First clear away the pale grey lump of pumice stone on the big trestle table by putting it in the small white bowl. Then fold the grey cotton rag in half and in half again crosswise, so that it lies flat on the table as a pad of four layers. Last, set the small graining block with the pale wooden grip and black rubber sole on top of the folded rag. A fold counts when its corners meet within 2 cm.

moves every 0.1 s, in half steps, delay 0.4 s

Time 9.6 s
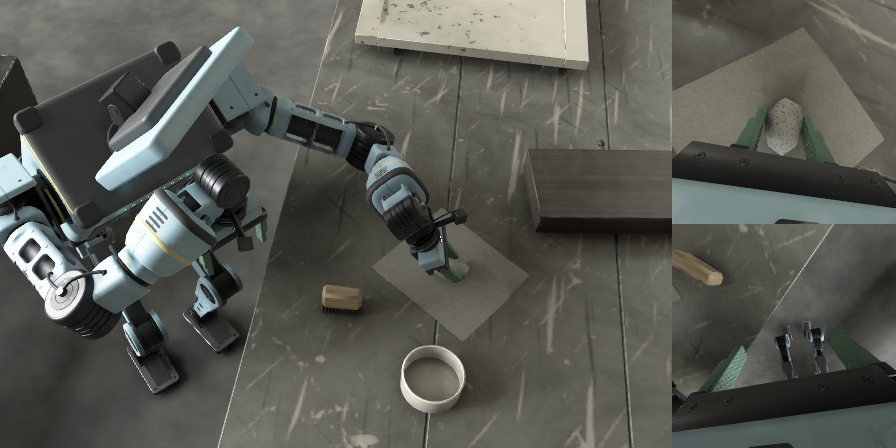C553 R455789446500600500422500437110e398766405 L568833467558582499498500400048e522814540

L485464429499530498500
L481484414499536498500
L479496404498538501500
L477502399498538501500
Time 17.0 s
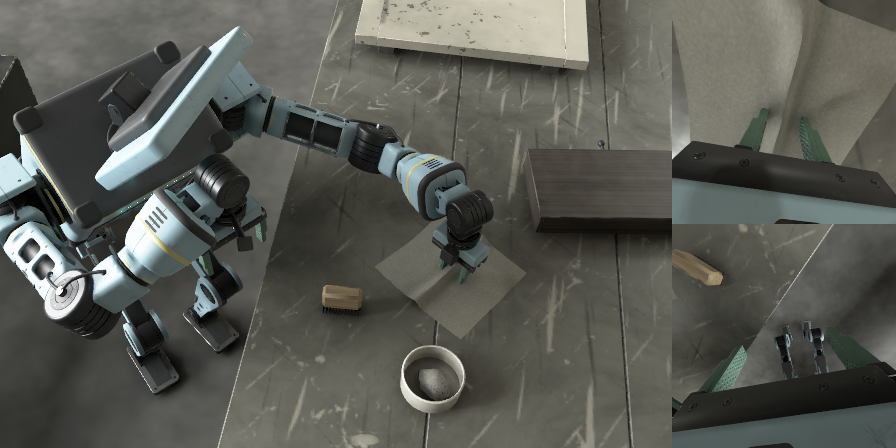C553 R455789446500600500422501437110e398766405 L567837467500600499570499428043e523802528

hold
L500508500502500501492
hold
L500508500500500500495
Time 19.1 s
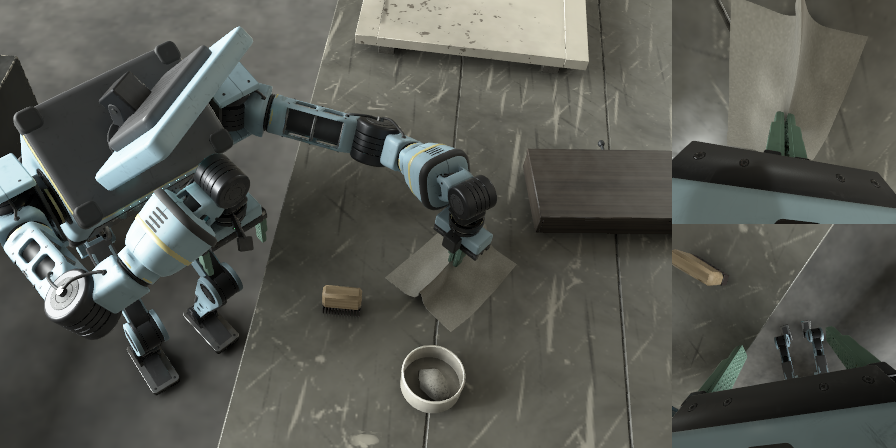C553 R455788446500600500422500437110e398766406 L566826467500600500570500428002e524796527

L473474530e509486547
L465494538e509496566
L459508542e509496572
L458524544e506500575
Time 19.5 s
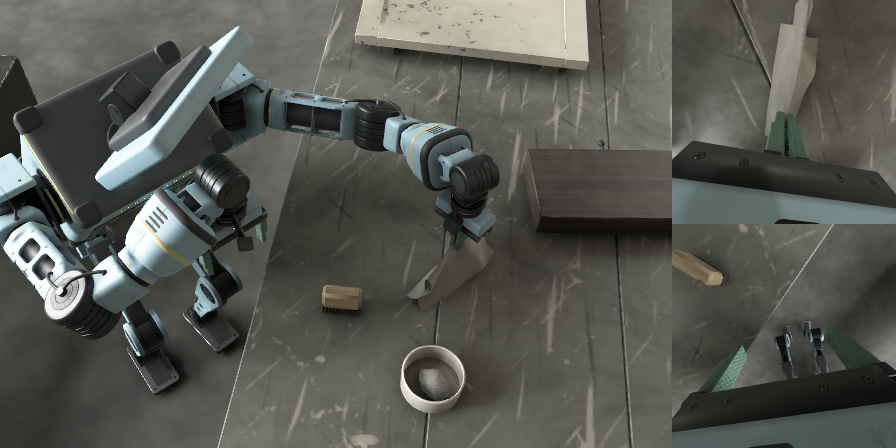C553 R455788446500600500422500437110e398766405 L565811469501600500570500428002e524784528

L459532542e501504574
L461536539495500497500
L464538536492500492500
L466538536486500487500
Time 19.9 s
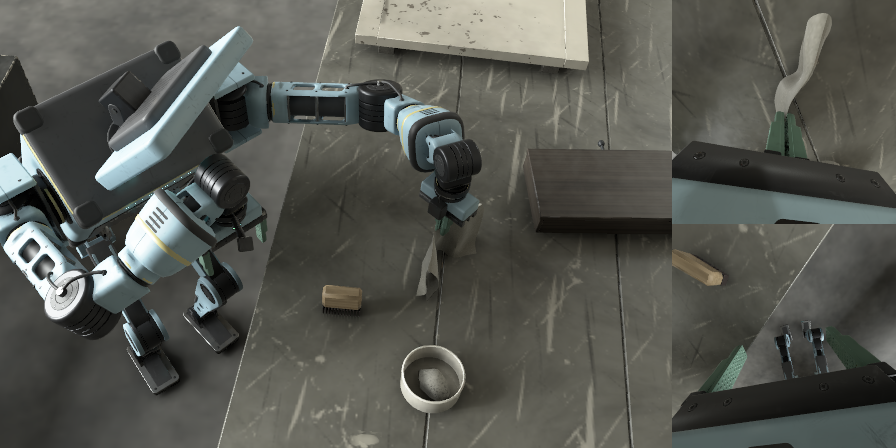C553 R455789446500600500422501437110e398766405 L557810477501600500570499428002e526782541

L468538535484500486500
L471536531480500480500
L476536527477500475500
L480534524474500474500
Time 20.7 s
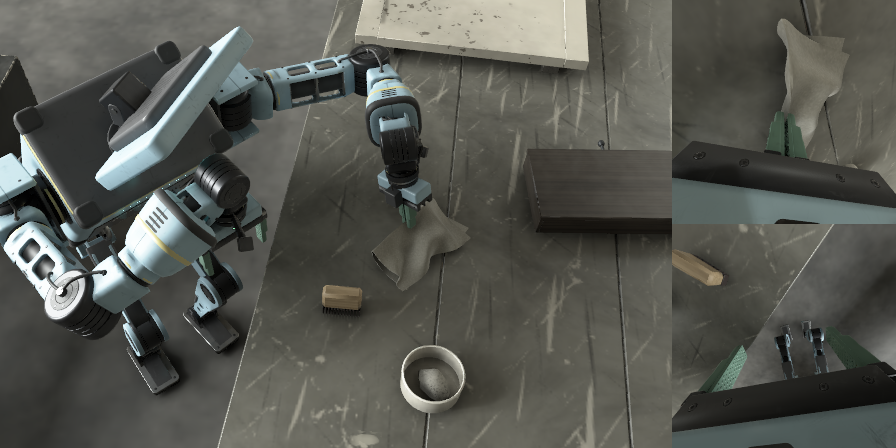C553 R455789446500600501422501437110e398766405 L542826492521596480566471431002e522788576

L488518516480500480500
L492510508489500489500
L497504503495500495500
hold
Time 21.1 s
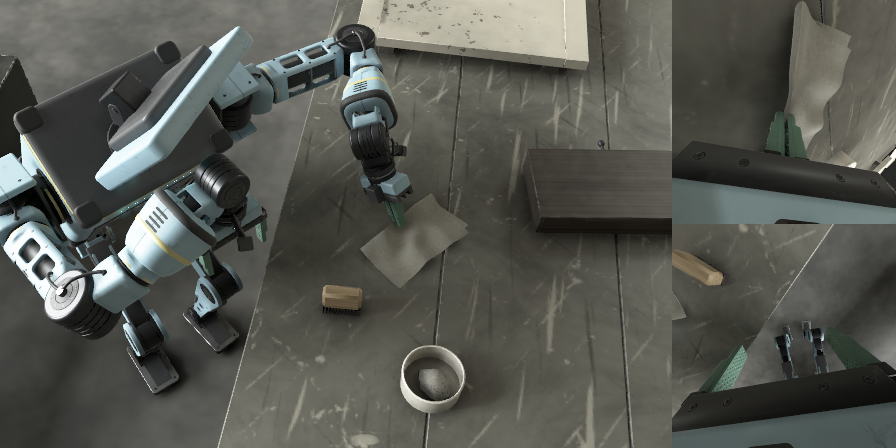C553 R455789446500600500422501437110e398766405 L538832496537585462559447439002e514788592

hold
L500500500500500500518
hold
hold
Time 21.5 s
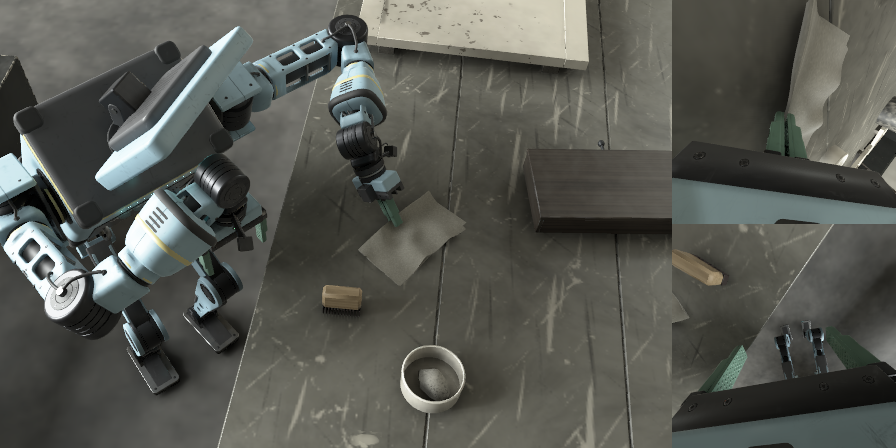C553 R455789446500600500422501437110e398766405 L536834498543579456555438444002e509787599

hold
hold
L495490505505500505500
L485474514512500513540
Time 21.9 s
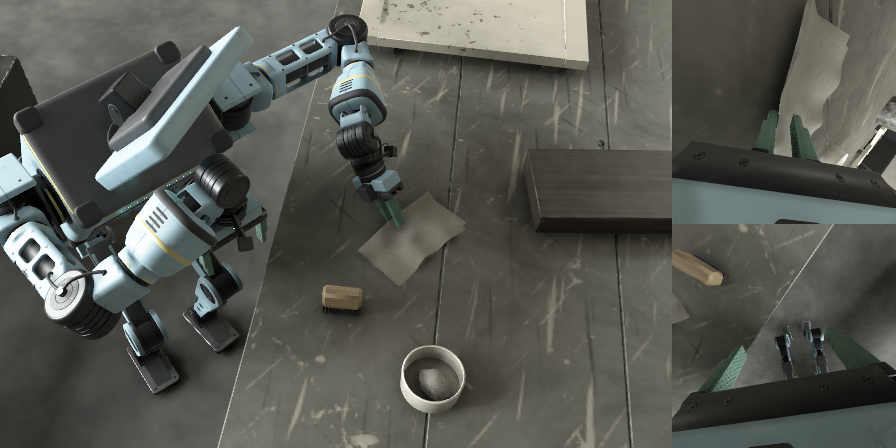C553 R455789446500600500422500437110e398766405 L536834498543578456555438444020e509787599

L482462517519504516540
L485458512524512514537
L494462502529530509500
L506466490533552501500
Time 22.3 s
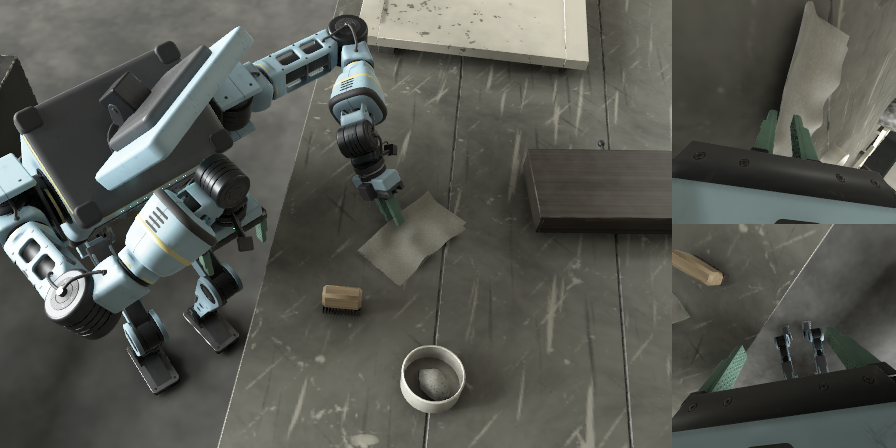C553 R455789446500600500422500437110e398766405 L536833498542580457555439443020e509787599

L514474484535566499500
L517484479533572499500
L519498478529574500500
L521506478526574503500e525500448
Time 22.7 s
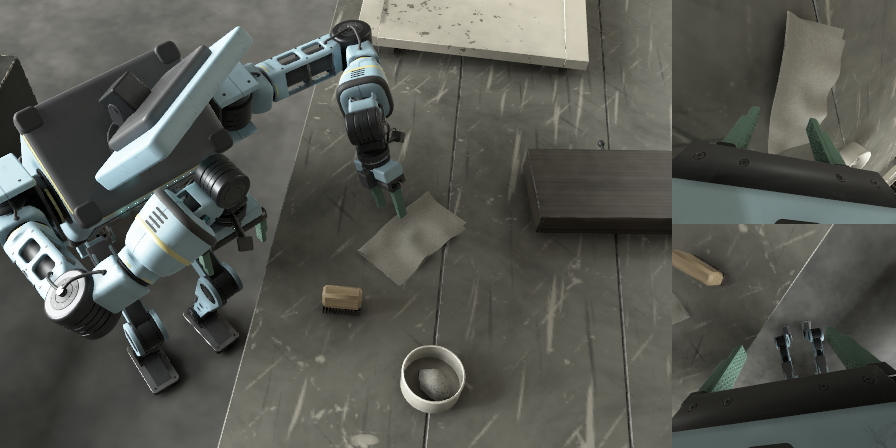C553 R455789446500600500422500437110e398766405 L534825501531589468553456428066e512787595

L519512478524574504500
L519512476522574504500
L519516478522574506500
L521516480522572506500
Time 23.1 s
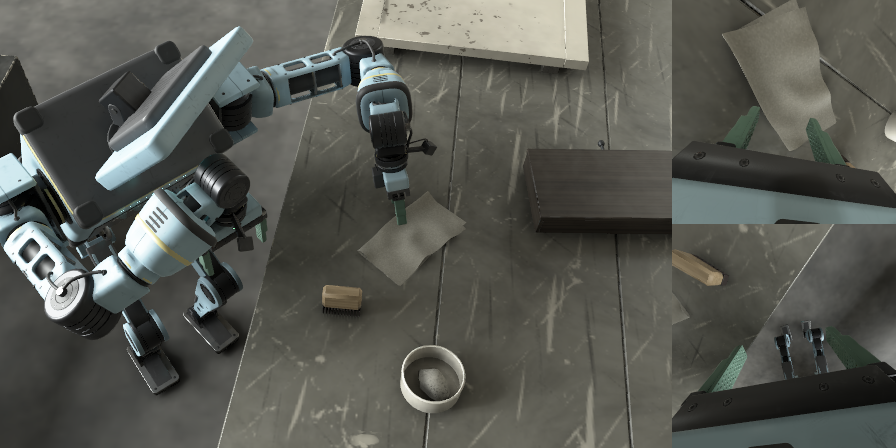C553 R455789446500600500422500437110e398766405 L538822496516597479502479402066e519788583

L519514485518560504500
L513510488513544503500
L507504494508526500500
L503500497504512499500
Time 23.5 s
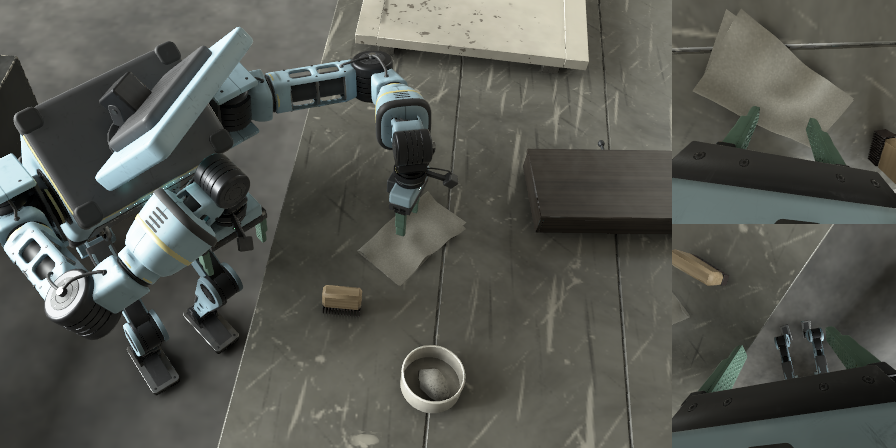C553 R455788446500600500422500437110e398766406 L542825491503600491451494413066e523789571

hold
L500500500
L500500500498498501516
L511506493
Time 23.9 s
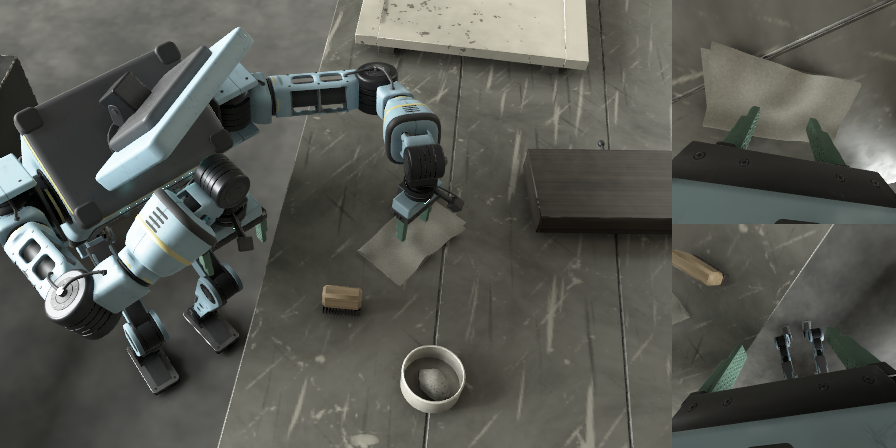C553 R455789446500600500422500437110e398766406 L545827489500600500428500430066e526790562

L529514484500498500500
L543520476502496499500
L551524474500496500500
L542526478
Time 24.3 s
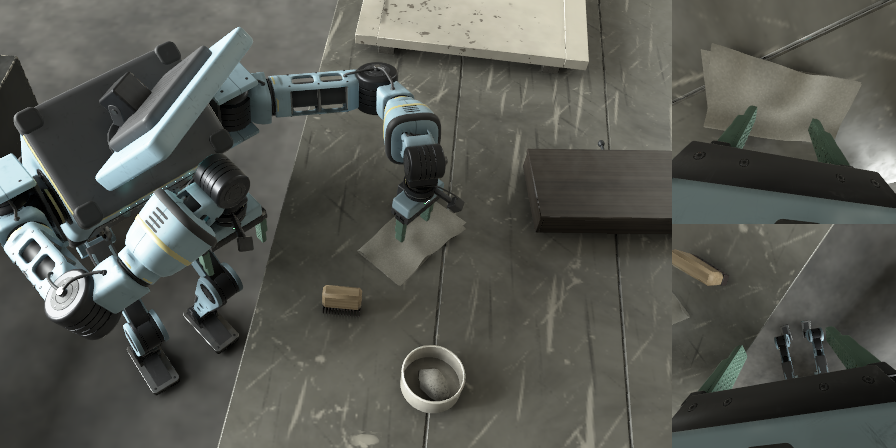C553 R455789446500600500422501437110e398766405 L545827489500600500428500430080e526790562

L522528488499498498500
L507528496
L502526499500500500505e499500504
L502520501500500500500e499500504
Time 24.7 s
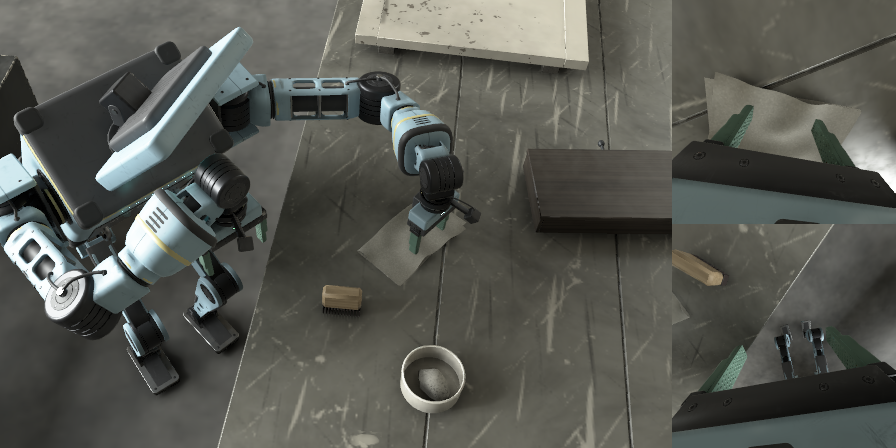C553 R455789446500600500422500437110e398766406 L554831484499600500430500429082e526791556

L503508503500496500506
L503504505
L504504507500496500506
L505504509
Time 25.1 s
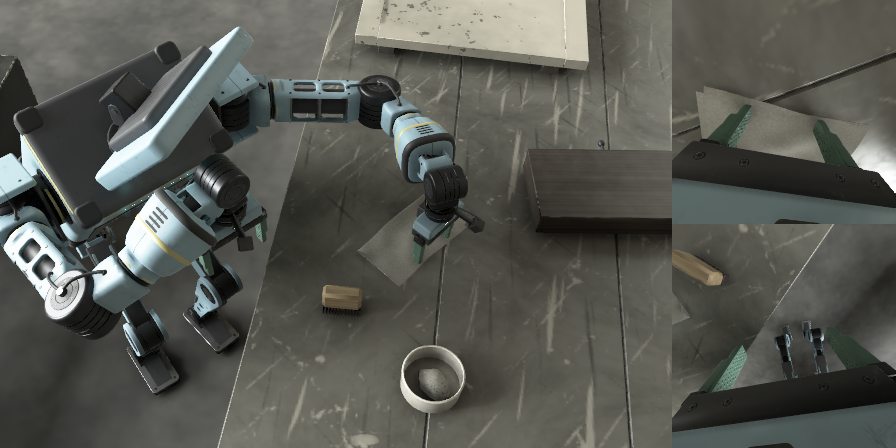C553 R455788446500600500422501437110e398766405 L556837483500600500430500429087e526792554

L504504507500496500500
L503504505
hold
L501492504
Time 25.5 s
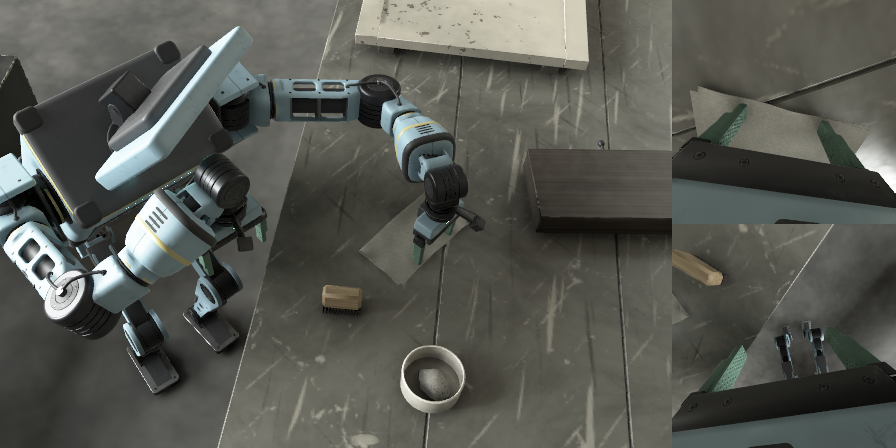C553 R455789446500600500422501437110e398766405 L556837484500600500432500427098e526792554

L499470504499500502468
L486458508
L463458516500502500500
L449470520502504499500
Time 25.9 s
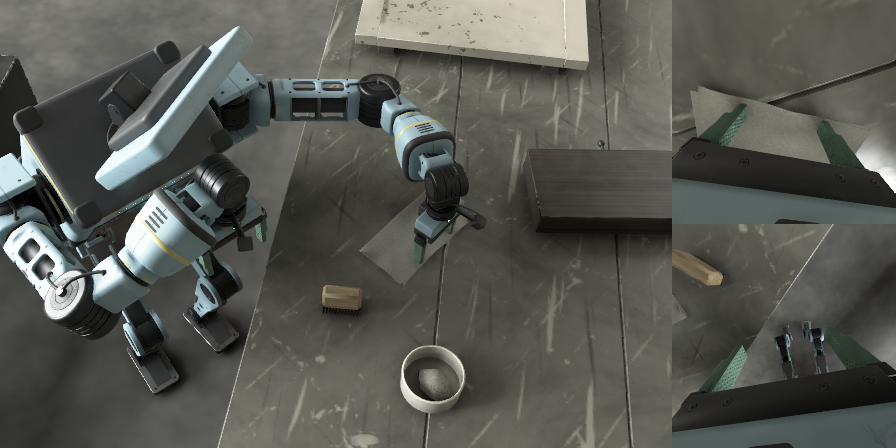C553 R455789446500600500422501437110e398766405 L557837485501600500433501426098e526792555

L451482519500504500500
L467492515
L486496508
L496500501
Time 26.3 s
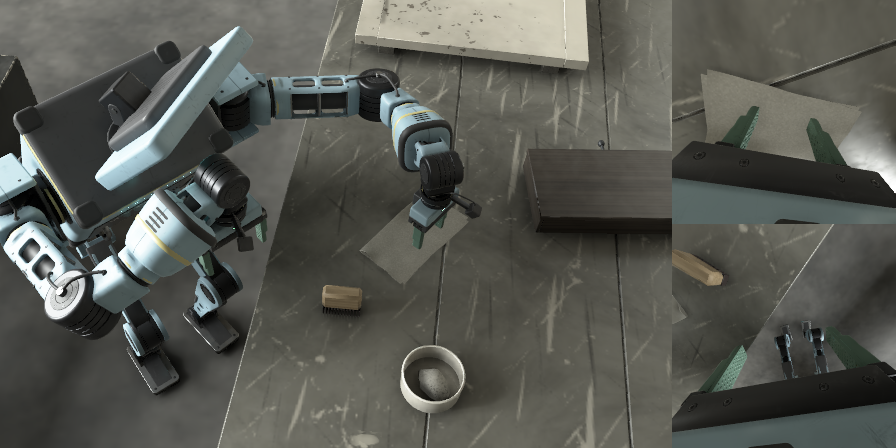C553 R455789446500600500422501437110e398766405 L552829487500600500432500426066e526791558

hold
hold
L503510503
L504528507
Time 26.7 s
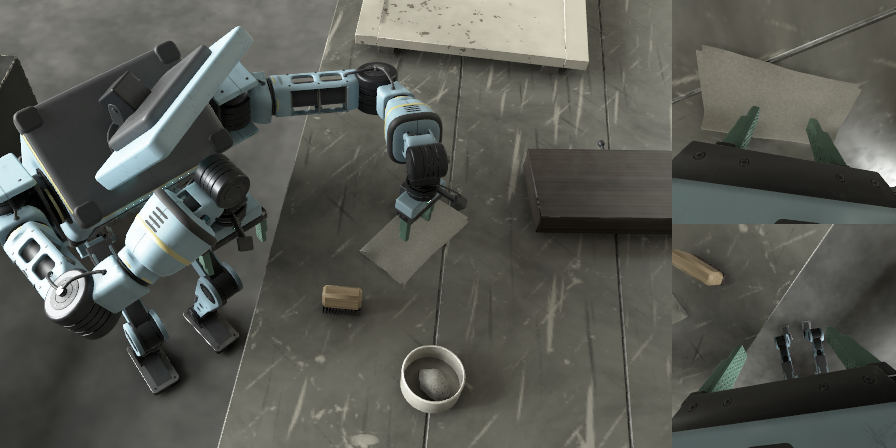C553 R455789446500600500422501437110e398766405 L546827490500600499431500427066e525790562

L506538509
L506536507
L503530503
L500526500500500500492
L495518503e498498509
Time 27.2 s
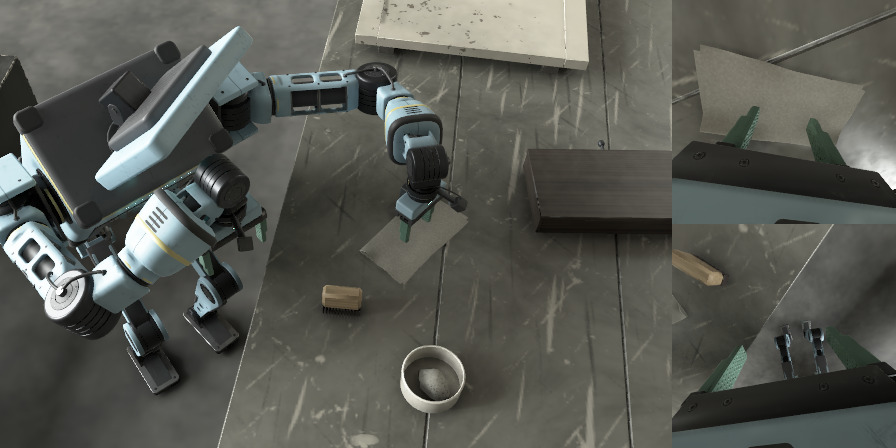C553 R455789446500600500422501437110e398766405 L546830491500600500431500427066e525791563

L490508509500500500492
L485506514500500500500
L483506515500500500492
L484506517
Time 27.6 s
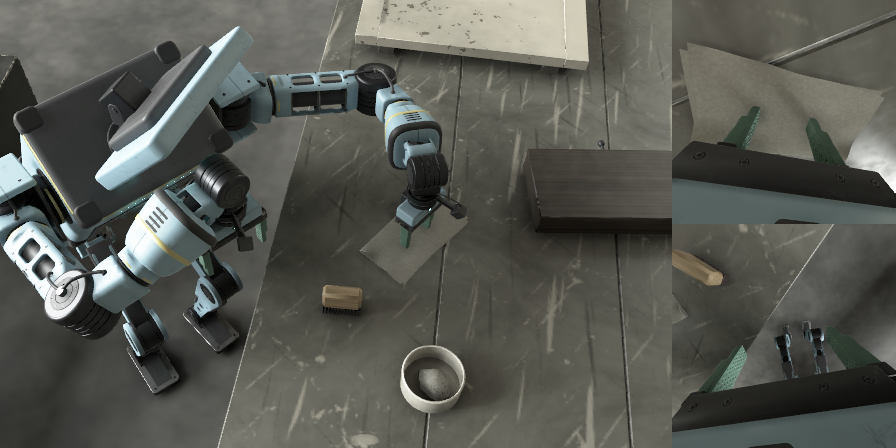C553 R455789446500600500422501437110e398766405 L547837491500600500431500427058e525793565

L484506517501500502492
L484506517
L481506515501500502492
L481506515
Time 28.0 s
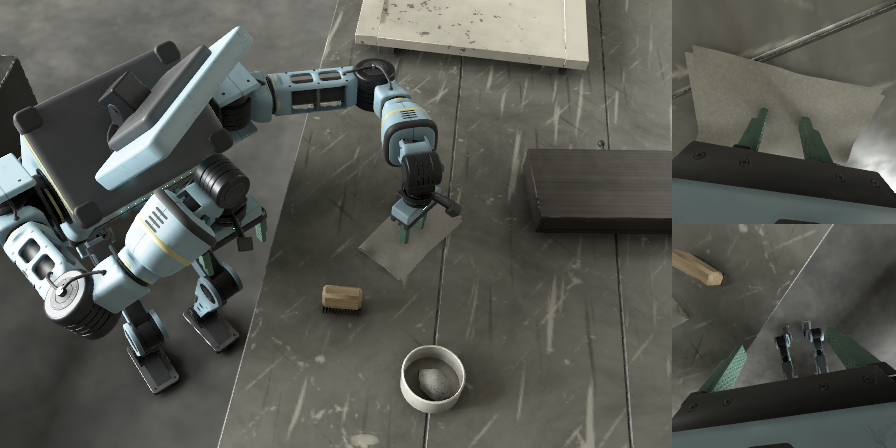C553 R455789446500600500422501437110e398766405 L545837494501600500431500428043e524792568

L483506515501500502492
L484506517
L484506517501500502492
L484506517
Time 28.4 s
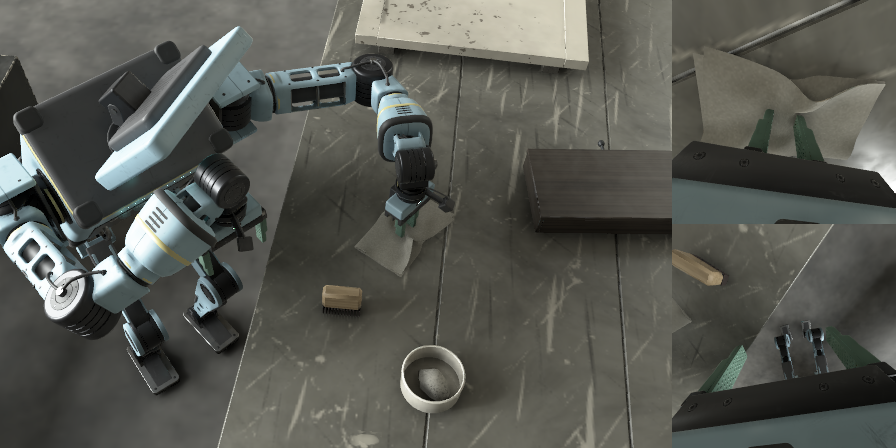C553 R455789446500600500422501437110e398766405 L542837496501600500431500428029e523792572

L483506515501500502495
L487506512
L491506506502500501497
hold
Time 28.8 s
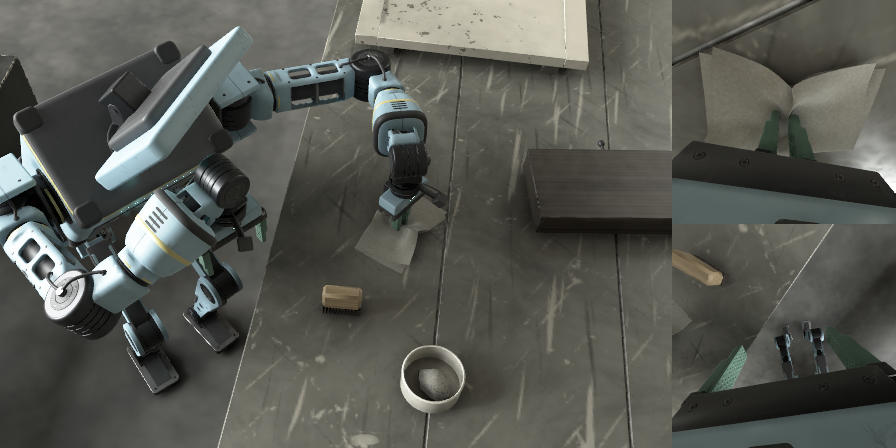C553 R455789446500600500422501437110e398766405 L538837500501600499431500428013e522791575

L499506502501500502497
hold
hold
L499506502502500499540
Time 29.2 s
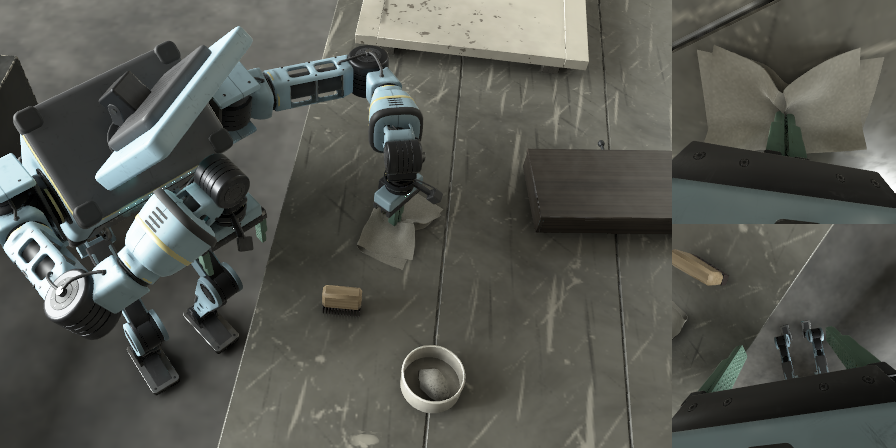C553 R455788446500600500422501437110e398766405 L536837502500600499431500428002e521791578

L499506502502500499540
L501506502501500502540
L500506500501500502540
L500506500500500500530
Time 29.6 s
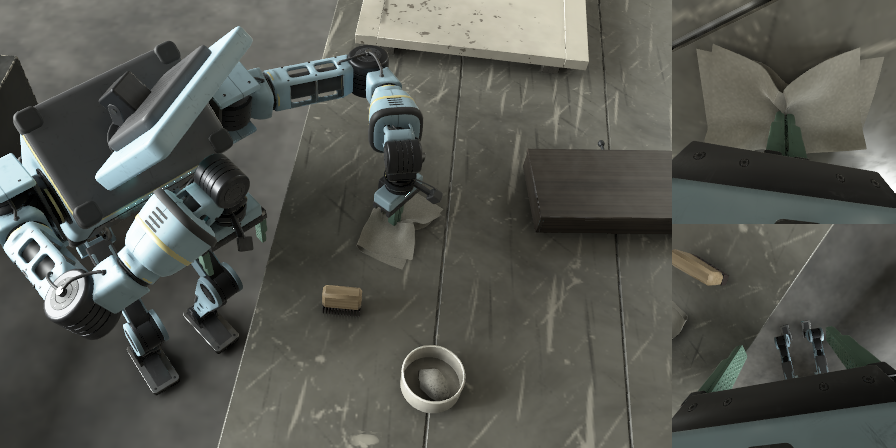C553 R455789446500600500422501437110e398766405 L536837502500600499431500428002e521791578

L501506502
hold
hold
L501502502
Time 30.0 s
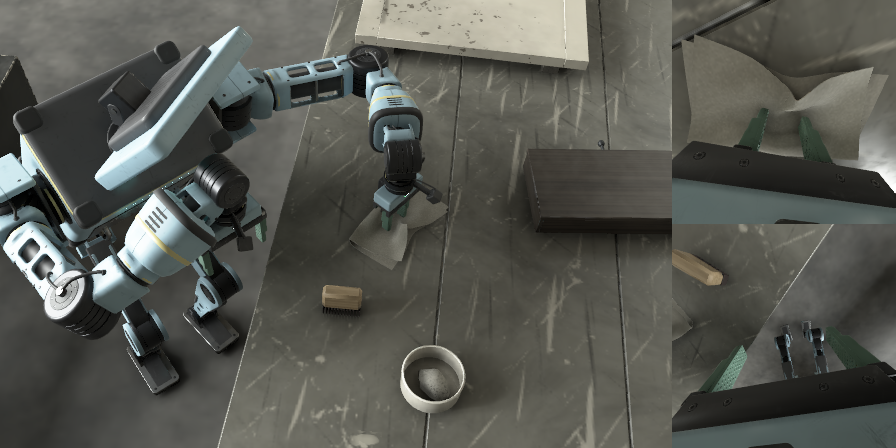C553 R455788446500600500422501437110e398766405 L536837502500600500431500428050e521791578

L502488501
L505472497501498502504
L518468481501492502500
L530476467500488500500
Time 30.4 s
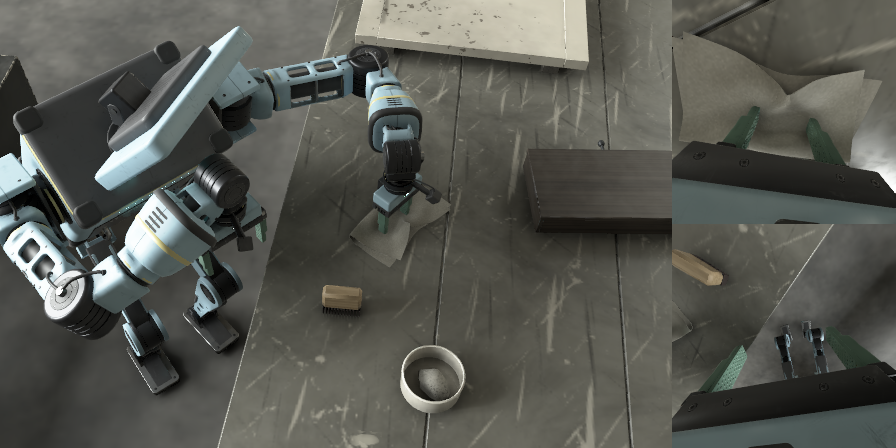C553 R455788446500600500422501437110e398766405 L536837502501600499431500428065e521791578

L536490464500488500500
L532502466500488500500
L521514480e505498480
L510524491
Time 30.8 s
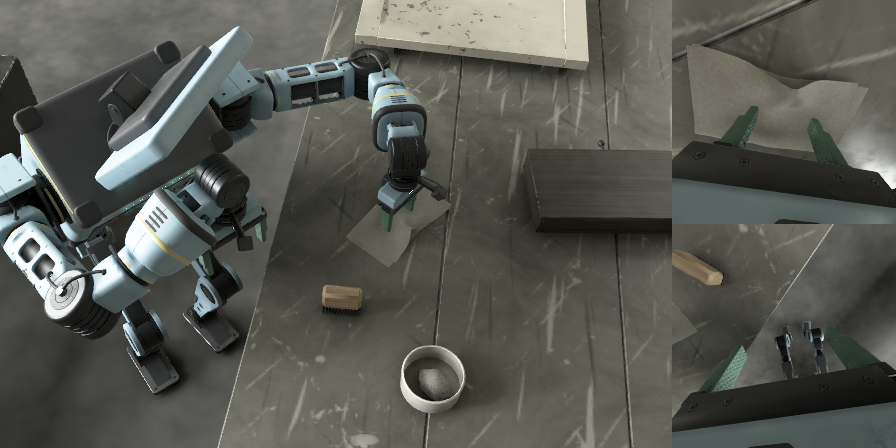C553 R455788446500600500422501437110e398766405 L538832500500600500434500425070e522791575

L504526499499498498500
L500526500
L500516500500500500500
L498506501500500500510
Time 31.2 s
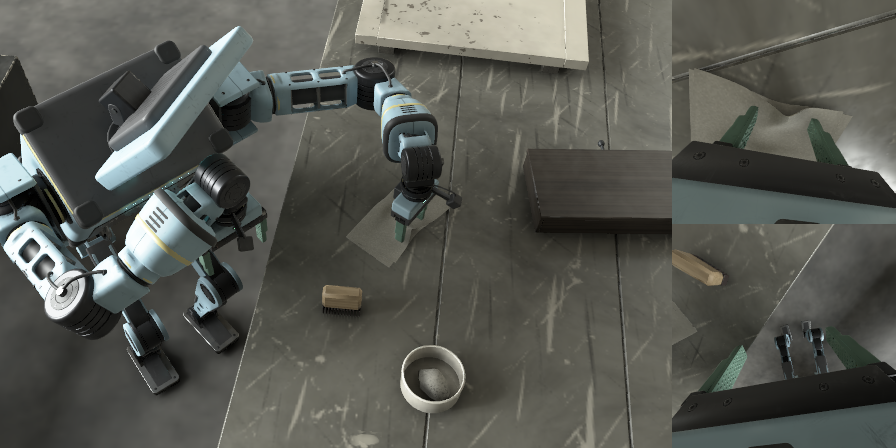C553 R455788446500600500422500437110e398766406 L544833494499600500439500421070e524791568

L498506499
L497506497500502500513
L497506495
L497506495501502502510
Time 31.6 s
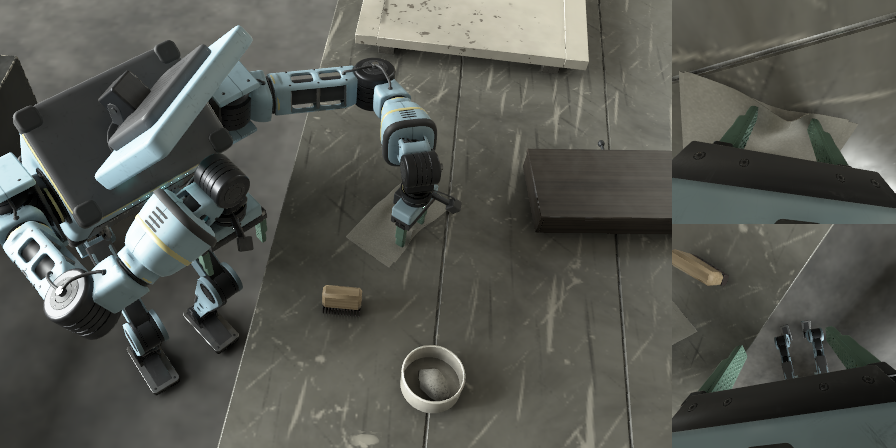C553 R455788446500600500422501437110e398766405 L544837494500600500439500421070e524792568

L494506493
L495506495500502500510
L494506493
L497506497
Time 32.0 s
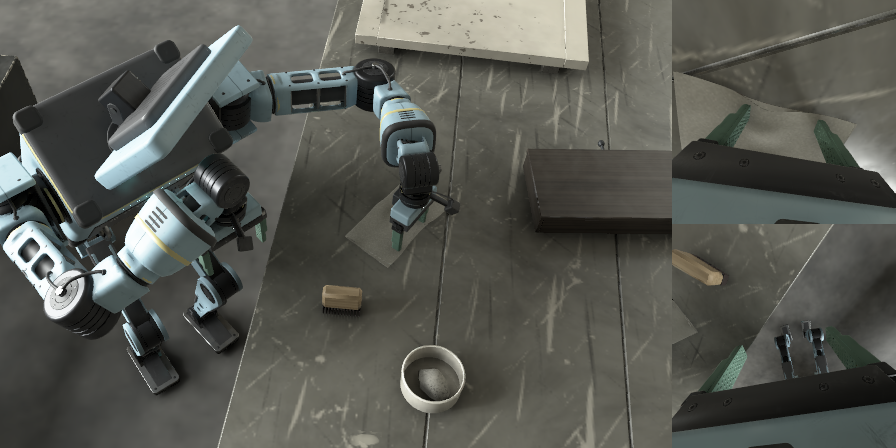C553 R455788446500600500422501437110e398766405 L544837493501600500439500421095e524792567

L497506497
L497502497
L498484499
L497464503501500502490
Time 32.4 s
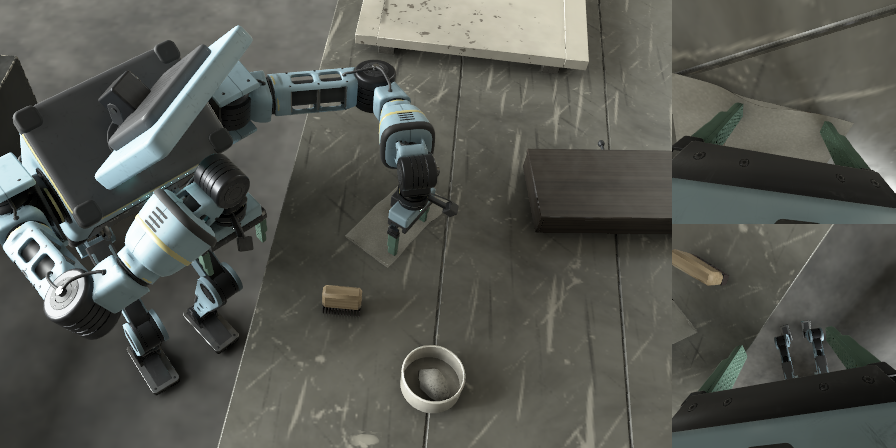C553 R455788446500600500422501437110e398766405 L543837492501600500438500421108e524792566

L491454521498502501460
L481458538498504501467
L480472549500506500500
L481484544
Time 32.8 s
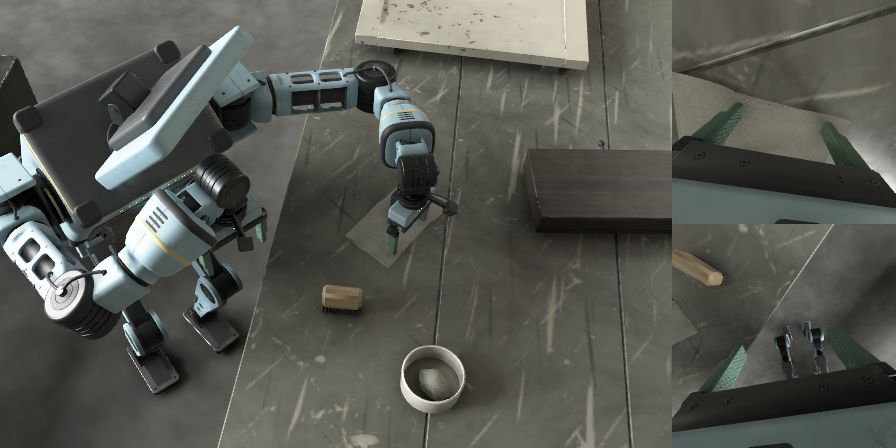C553 R455789446500600500422500437110e398766405 L542835492501600500438500421106e525792566

L488494526501504502500
L494498510501502502500
hold
hold
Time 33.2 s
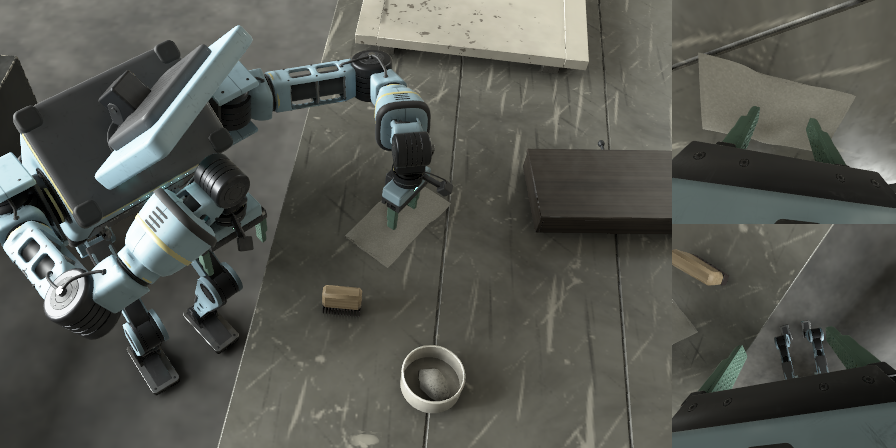C553 R455788446500600500422501437110e398766405 L539827500501600500436500423066e523790572

L499518504
L498538509500502500500
L499542511
L500536506500502500500
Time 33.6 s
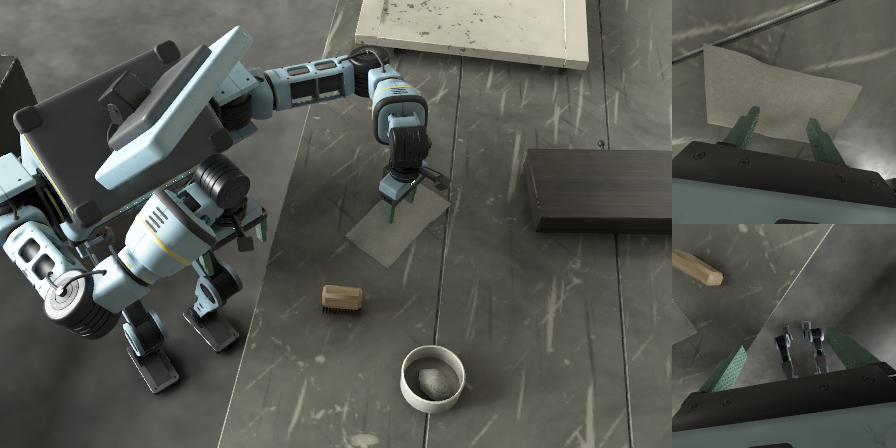C553 R455789446500600500422501437110e398766405 L538826502500600500435500424066e522789576

L501530502
L500524500
L505514497
L510506491500500500492
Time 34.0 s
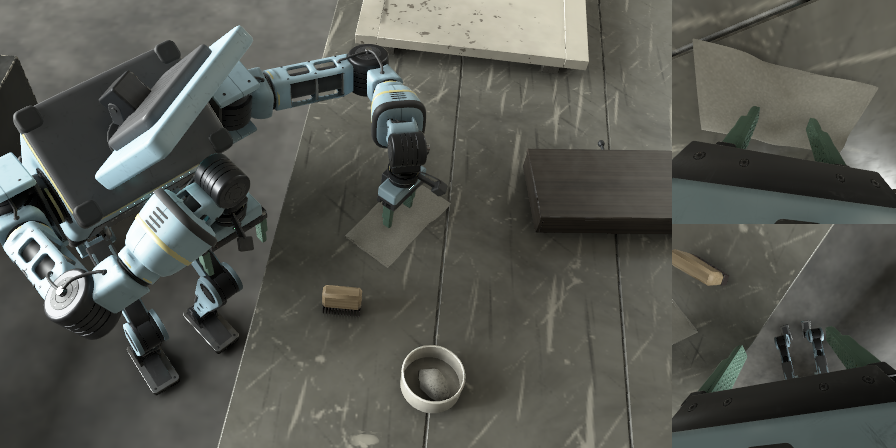C553 R455789446500600500422500437110e398766405 L537833503500600500434500425066e521790578

L513506488
L515506486500500500492
L517506485
L516506483500500500492
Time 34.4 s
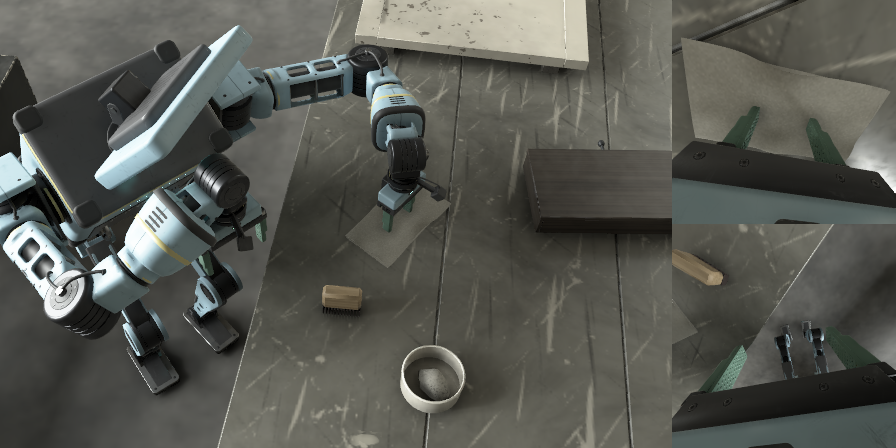C553 R455788446500600500422501437110e398766405 L538837503500600500434500425065e521791578

L519506485
L517506485498502501492e505496486
L517506485
L516506483500500500492
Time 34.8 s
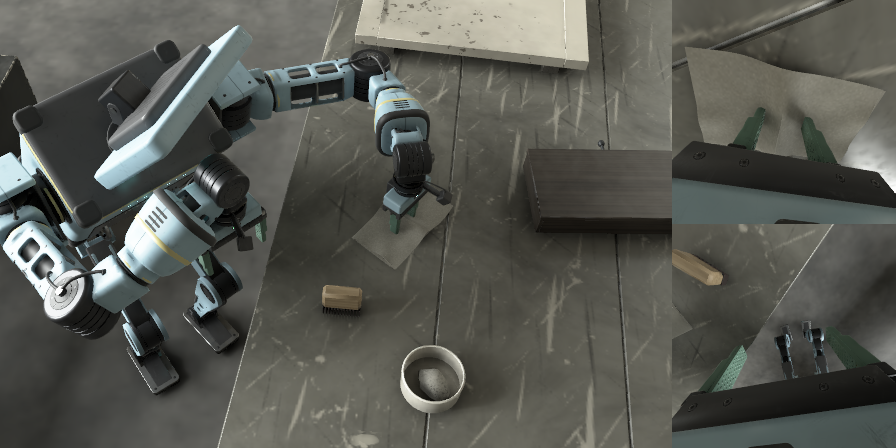C553 R455788446500600500422501437110e398766405 L541837500500600500434500425045e522792575

L516506483
L517506485500500500492
L517506485
L517506485500500500492
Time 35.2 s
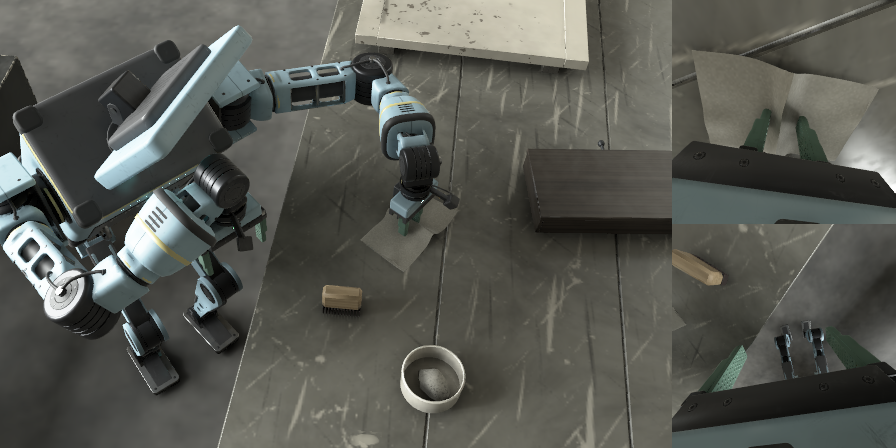C553 R455788446500600500422501437110e398766405 L544837498500600500434500425036e523792572

L519506485
L519506485500500500495
L517506485
L515506486500500500497
